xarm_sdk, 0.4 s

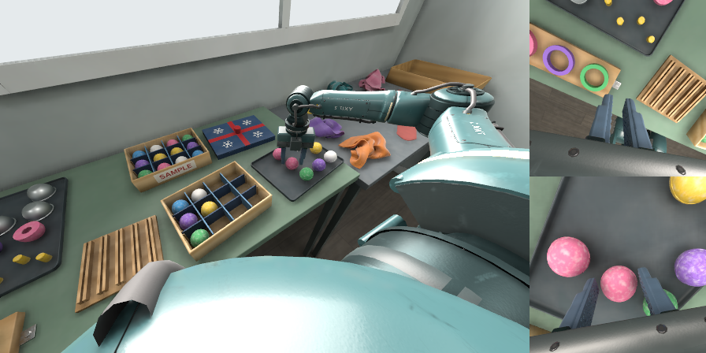R 446 -345 36, -2 -1 -100, -56 -83 1, 52. L 370 379 224, 0 0 -100, 33 -94 0, 15. Base. Head -29 48. Camera 98 -39 455, 58 -33 -74, -49 -87 0
right.set_servo_cartesian([446.3, -345.4, 35.6, 179.2, 0.6, -34.0])
right.set_gripper_position(400)
left.set_servo_cartesian([370.0, 379.1, 223.9, -180.0, 0.2, 19.3])
left.set_gripper_position(114)
base.move(0.0, 0.0, 0.0)
head.move(-29.5, 47.9)

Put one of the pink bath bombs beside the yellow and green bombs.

right.set_servo_cartesian([446.0, -345.0, 33.2, 179.3, 0.5, -34.1])
right.set_gripper_position(315)
base.move(0.0, -0.1, 0.0)
head.move(-29.4, 47.9)
